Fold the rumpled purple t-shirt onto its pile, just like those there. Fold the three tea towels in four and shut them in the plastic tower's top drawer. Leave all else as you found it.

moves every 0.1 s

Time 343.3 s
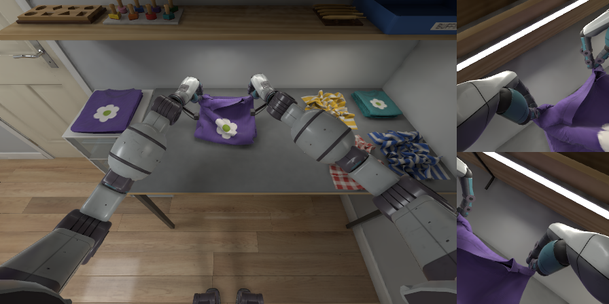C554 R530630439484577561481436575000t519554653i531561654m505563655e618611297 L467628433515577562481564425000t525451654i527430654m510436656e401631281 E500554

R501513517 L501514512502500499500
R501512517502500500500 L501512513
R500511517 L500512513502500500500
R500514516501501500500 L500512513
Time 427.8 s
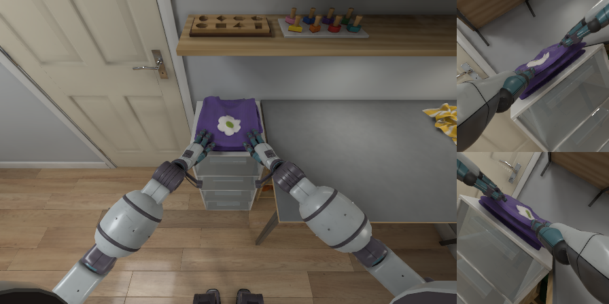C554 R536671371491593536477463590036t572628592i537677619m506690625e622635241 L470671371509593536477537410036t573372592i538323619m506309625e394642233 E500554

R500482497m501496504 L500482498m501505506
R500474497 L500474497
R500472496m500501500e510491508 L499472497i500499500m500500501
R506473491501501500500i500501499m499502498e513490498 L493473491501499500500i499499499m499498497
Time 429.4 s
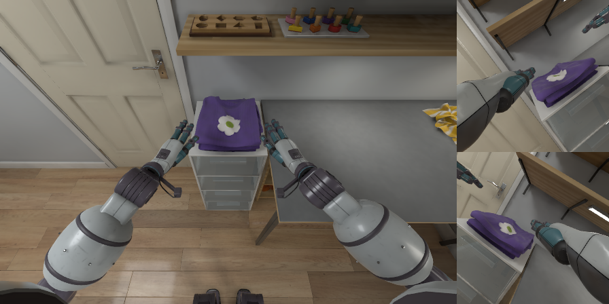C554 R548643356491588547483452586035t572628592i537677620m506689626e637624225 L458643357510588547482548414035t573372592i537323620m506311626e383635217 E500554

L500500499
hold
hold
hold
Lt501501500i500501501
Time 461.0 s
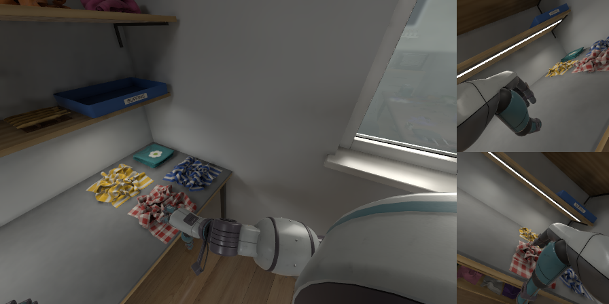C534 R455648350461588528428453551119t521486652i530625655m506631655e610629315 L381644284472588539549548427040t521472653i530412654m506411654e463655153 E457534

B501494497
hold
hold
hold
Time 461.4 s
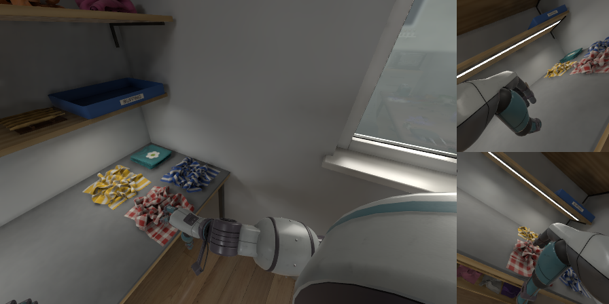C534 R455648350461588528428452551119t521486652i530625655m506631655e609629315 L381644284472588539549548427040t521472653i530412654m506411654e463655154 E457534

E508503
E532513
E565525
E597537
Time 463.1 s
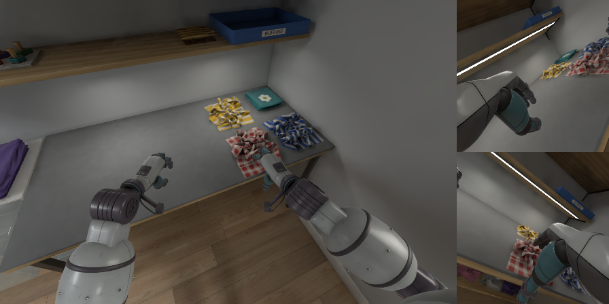C549 R535644360488589543477455586113t521491653i530622655m506626655e636627239 L442641357504589545489545411038t522470653i530412654m506412654e421652205 E494549

R496502507495505499500t500511501i500491500m500490500 L524502530495509501500t500499500i500501500m500501500
R495500506496505499500t500509500i500491499m500489500 L523500528495510502500
R495501506496505499500i500491500m500489500 L523501527495510502500t500492498i500505499m500503499
R496500506496505499500t500503498i500490500m500489500 L524501528495509501500t500501500i500500501m500501500
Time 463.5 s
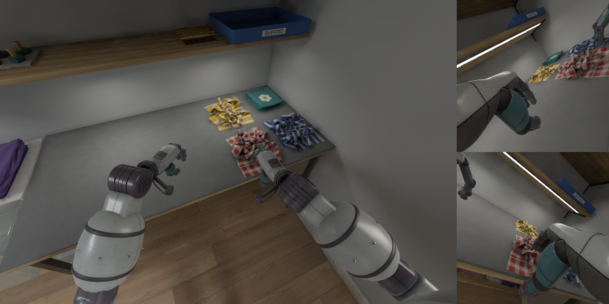C549 R533645363492592538483461590089t521502654i530610655m506612655e629632244 L452642369507593537475538411028t522464652i530417654m506414653e416652224 E494549

R496501507496505499500t500505499i500490500m500489500 L524501529495509500500t500501500i500499500m500499500
R496501507496505499500t500508500i500489500m500489500 L524501529495509501500t500494499i500504499m500502500
R496501507496505500500t500510500i500489500m500490500 L524501528495510501500t500502501i500501500m500500501
R496500507496505500500t500511500i500489500m500490500 L524500528495510501500t500501500e504492543
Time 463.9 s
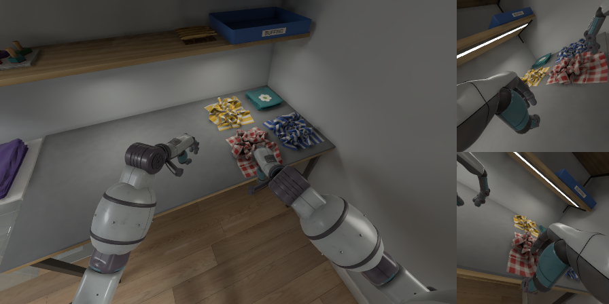C549 R532645365495594533490466594065t522512653i530596655m506599655e622636249 L463642381509595529463530412028t522464653i530417654m506414654e415649244 E494549

R496501506496505499500t500511500i500489500m500489500 L524500528495509501500t499505501m500501501
R496501506496505499500t500511500i500494500m500489500 L525501528495509501500
R496501507496505499500t500510500i500494500m500495500 L524501529496509501500
R496500507496504499500t500510500i500497500m500496500 L524501528496509501500t500501500
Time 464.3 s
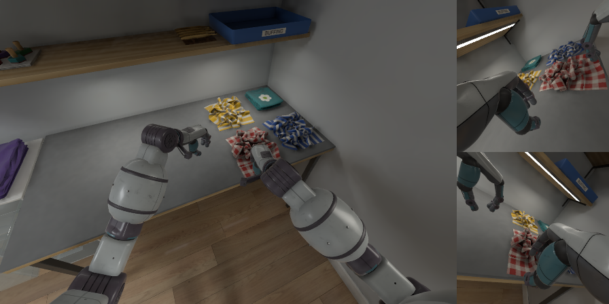C549 R530646368499596528497472596042t522525653i530586655m506588655e615639254 L473643393510597520450523416031t521468653i530416655m506416655e417644262 E494549

R496501507495505499500t500502499i500495499m500497499 L524501528496509501500
R496504507495506500500t501513497i500489497m500493498 L523504527496509501500
R496507508495506501500t500501500i500501500m500499500 L522507525497509502500
R496508509495506501500t500501500i500501500m499500500e484504513 L522509524497509502500e507484531
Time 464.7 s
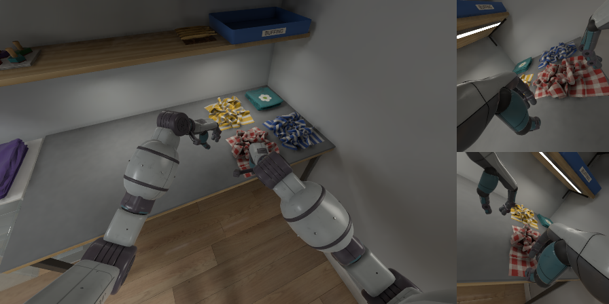C549 R529648371500598521505479598030t522532652i530582654m506583654e608642259 L483645404510599513439516422032t521468653i530416655m506416655e422638278 E494549

R496507509495507500500t500508499i500497500m500498500 L522508524498509502500e499478533
R496507509495507500500t500499501i500502501m500502501 L521508524498509503500e500477533
R496508509495507501500i500504501 L521509524498509503500e502476533
R496508509495507501500 L522509523497509502500e503474533
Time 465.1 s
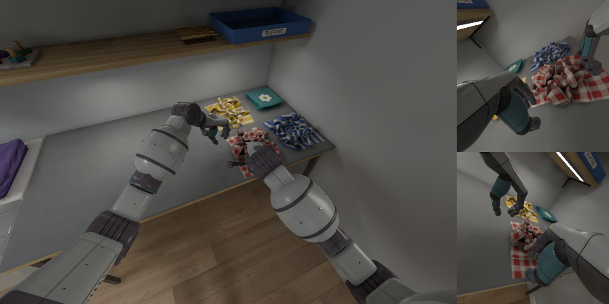C549 R527652374501599513515487598032t522532653i530584655m506585655e600644264 L492649414506599508428510431032t521468653i530416655m506416655e423628293 E494549

R496508509495506500500 L521508524498508502500e510475532
R496507510495506500500 L521508524498508502500
R496508509495507501500 L522509524498509502500
R497508509495507501500 L522508524498509502500
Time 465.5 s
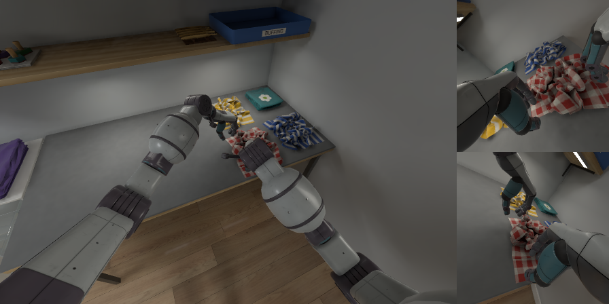C549 R525655378501600505525495597034t522531653i530585655m506586655e592645269 L501653424504600503420505441032t521468653i530416655m506416655e430617306 E494549

R496508508496506501500 L521508522498508503500
R498505505497504500500 L513505514499505502500
hold
hold
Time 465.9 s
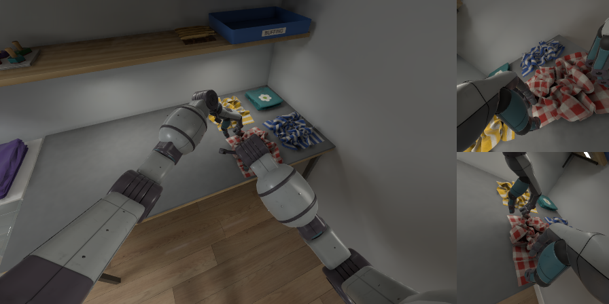C549 R524657379501600501529498596034t522531653i530585655m506586655e587645272 L505655429501600501416502446032t521468653i530416655m506416655e438610314 E494549

hold
hold
hold
hold
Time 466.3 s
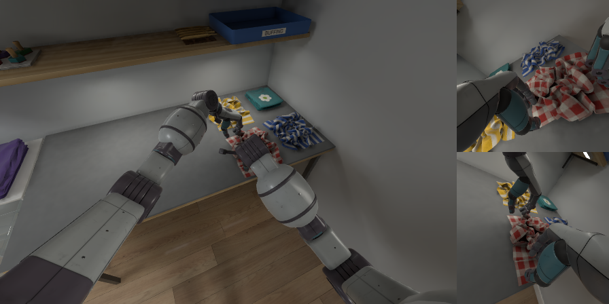C549 R524657379501600502529498596034t522531653i530585655m506586655e587645272 L505655429502600501416502445032t521468653i530416655m506416655e438610313 E494549

hold
hold
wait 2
L501500500
hold
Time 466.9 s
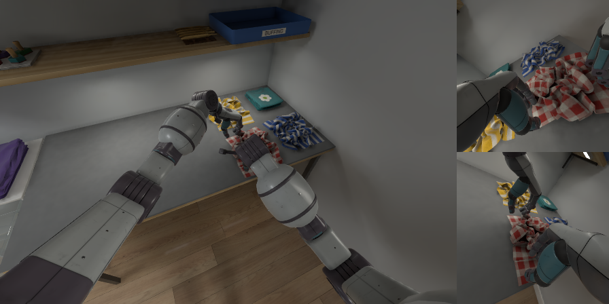C549 R524657379501600502529498596034t522531653i530585655m506586655e587646272 L505655429502600501416502445032t521468653i530416655m506416655e438611313 E494549

L501500500
hold
hold
R501505499500506500500t500501500i500499500m500499500 L501506501t500499500i500501500m500502499
R502510498500513500500 L501511502t500498500
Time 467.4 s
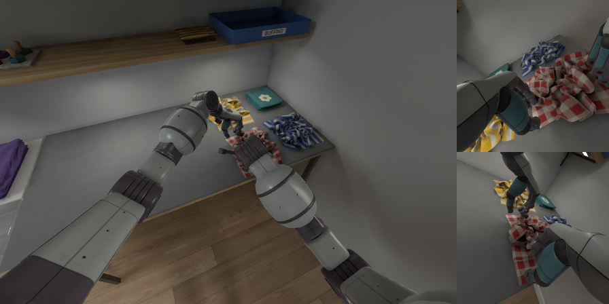C549 R525658379501600502535498594033t522531653i530585655m506585655e586646272 L506656429502600501416502446031t521468653i530417655m506417654e438610314 E494549

R502512497500516500500 L501514502t501493499i500505499m500503499
R502511498500514500500 L501513503t500501500i500501500m500499500
R501511498500509500500 L501512502t500496499i500503499m500501500
R501511499 L501510501t500502501i500498501m500500501
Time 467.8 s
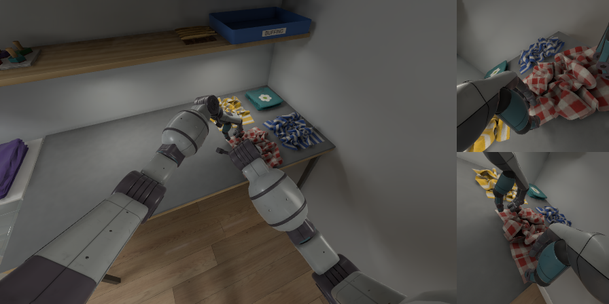C549 R525663378500600501550499587032t522532653i530584655m506585655e580648269 L506662430502600501416502446025t522464652i530420654m506418654e441611314 E494549

R500509500 L500509500
R500508500 L500509500
Lt500501500
R500502500
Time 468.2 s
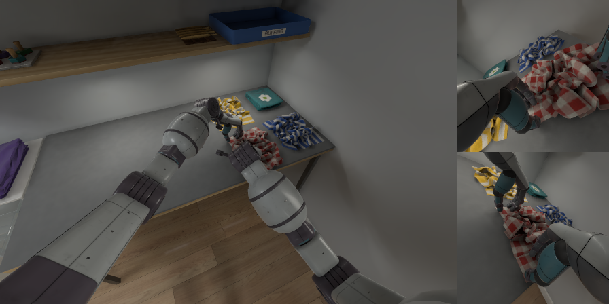C549 R526665378501600502550498587032t522532653i530584655m506585655e580649268 L506664430502600501416502445028t522466653i530418655m506418655e441611314 E494549

L500503500
hold
Rt499499500
hold
Rt499502500i500496500m500496500 Lt500497500i500504500m500504500
Rt500504500i500495500m500494500 Lt500495500i500506500m500506500
Ri500494500m500494500 Li500506500m500506500
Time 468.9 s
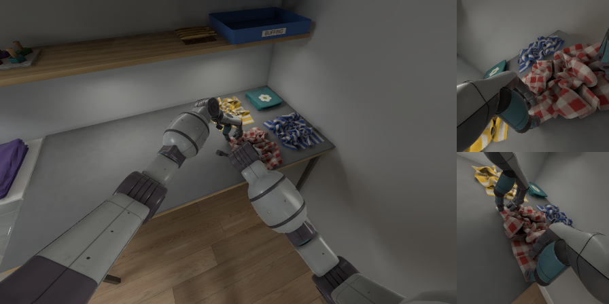C549 R525665378500600501550499587027t522533653i530580655m506580655e579649268 L506664430502600502416503445021t522463653i530421655m506423655e441611314 E494549

Rt500505500i500494500m500494500 Lt500496500i500507499m500506499
Ri500494500m500494500 Lt500496500i500503499m500506499
Rt499505500i500494500m500494500 Lt500496500m500505500
Rt500506500i500494500m500494500 Lt500496500m500504500
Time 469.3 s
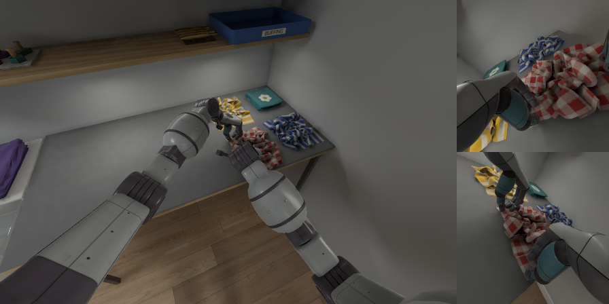C549 R525665378500600501550499587016t521536654i530573655m506573655e579649268 L506664430502600502416503445013t522459653i530423655m506429654e441611314 E494549

Rt500507500i500494500m500494500 Lt500496500m500505500
Rt500507499i500494499m500494499 Lt499495500i500501500m500505500
Rt500508499i500494499m500494499 Lt499495500m500505500
Rt500507500i500494500m500494500 Lt500494500m500505500
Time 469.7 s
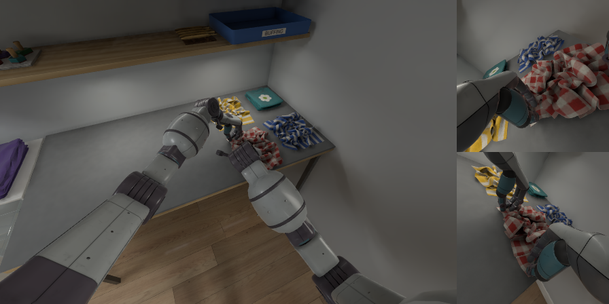C549 R525665378501600501550499587002t521543653i530565654m506565654e579649268 L506664430502600501416502445005t521455654i530423655m506435655e441611314 E494549

Rt500506500m500495500 Lt500494500m500505500
Rt500507499i500495499m500496500 Lt500494500
Rt500508499 Lt500493499
Lt500492497i500504499m500502499
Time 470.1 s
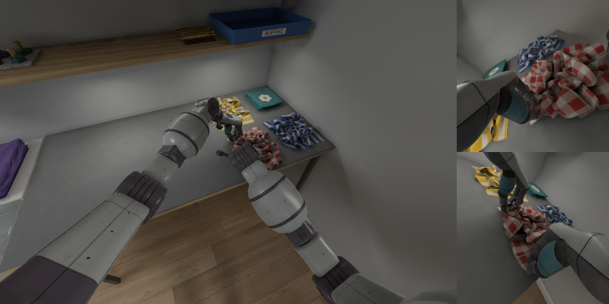C549 R525665378501600501550498587000t521547654i530562655m506561655e580649268 L506664430502600501416502445000t522450654i530423655m506439655e441611314 E494549

Rt500507499 Lt502479492i500514496m501507497
Rt501508498i500496499m500498499 Lt504468485i500522492m501511494
Rt502522491i499486494m500493496 Lt504467483i500521491m501512493
Rt504535484i498477489m501489494 Li499520491
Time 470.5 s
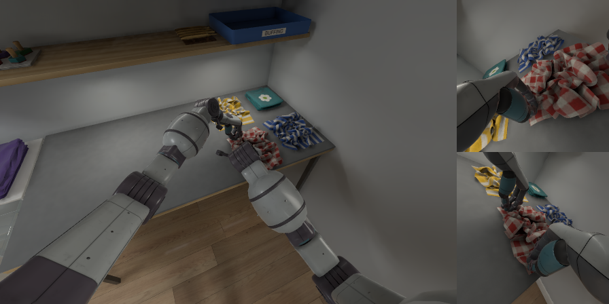C549 R525665378501600501550499587000t521551653i530562655m506558653e580649268 L506664430502600501416502445000t523440651i532429654m507445651e441611313 E494549

Rt505539481i498473487m501489494
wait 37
L500502500
hold
hold
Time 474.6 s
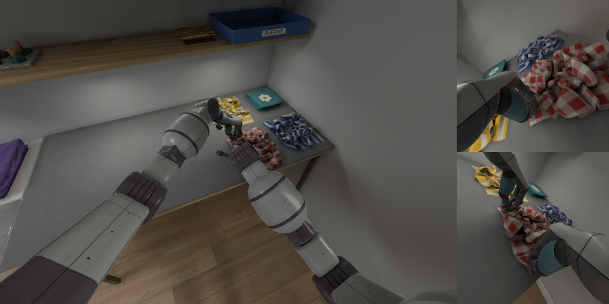C549 R525666378501600502550498587000t520553653i530562655m504557653e580649268 L506664430502600501416502445000t523440651i531429654m507445651e441611314 E494549

R500501501
hold
hold
R500501500
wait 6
R499495499500499499500e504498504 L498495500
R498488498500498499500 L496488500499499500500
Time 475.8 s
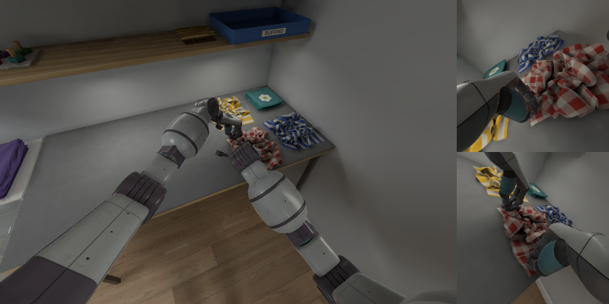C549 R525664378501600502549498587000t520553653i530562655m504557653e580649268 L506663430502600501416502445000t523440651i531429654m507445651e441611313 E494549

R498483498500497500500 L495483501500498500500
R497482497500497501500 L496483500500498500500
R497483497500498500500 L496484499500498500500
R497484497500498500500t502498501i500502500m501508502 L496483500
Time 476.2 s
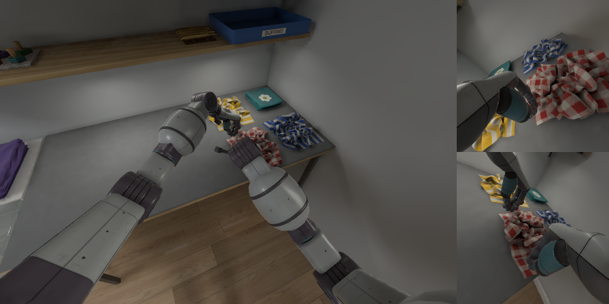C549 R524657377501600502546498589000t520553653i530562655m504557653e581648270 L504656430502600501418502443000t523440651i531429654m507445651e438611313 E494549

R498484498500497500500 L496483500500498500500t503475486i499518492m500502497
R498485498500497500500 L496485500t502482490i499514494m499499498
R498490498t502506498i500496498m501501500 L497491500t500489494i499509497m499497500
R499497499t502512495i499491496m501497498 Lt499497497i499505499m499496502
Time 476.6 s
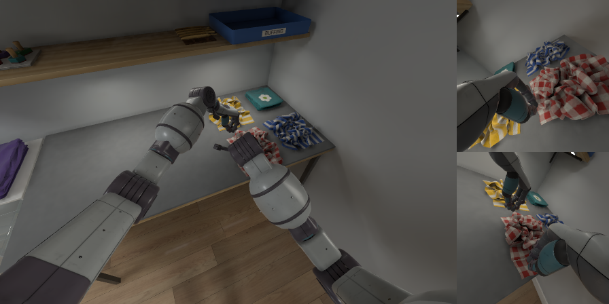C549 R523652376501600502543498590000t520552653i530565655m506564654e581647272 L502651430502600501419502442000t522440650i531427654m506443650e436610314 E494549

Rt502512496i499492497 Lt499504500i500500501m499494503
Rt503513495i499491496m500496498 Lt498508502i500497501m499493504
Rt502509497i500493498m500497499
Rt501501499i500498499m500500501
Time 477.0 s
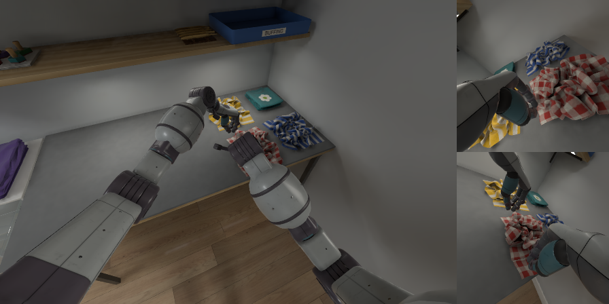C549 R523652376501600502543498590000t520553652i530565655m506563654e580647272 L502651430502600501419502442000t522446651i531424655m505437654e436610313 E494549

Ri500499499 Li500500499
Rt501501500 Lt500490496i500508497m501504498
Rt501502499m500500499 Lt502481492i499514495m501506496
R502502501500502500500t501496500i500504501m500505500 L502502500t501492496i499506498m500500498
